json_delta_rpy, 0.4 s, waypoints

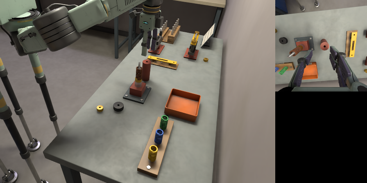R 696 97 1014, 0 0 -100, 23 97 0, 53. Base. Camera 799 -657 1394, -13 77 -63, 98 21 5

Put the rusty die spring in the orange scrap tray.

{"arm": {"position": {"x": -8.3, "y": -82.8, "z": 10.6}, "rotation": {"roll": -0.2, "pitch": 0.4, "yaw": 0.0}, "grip": 0.37}, "base": {"forward": -0.4, "left": 0.2, "turn_left": 0.0}}
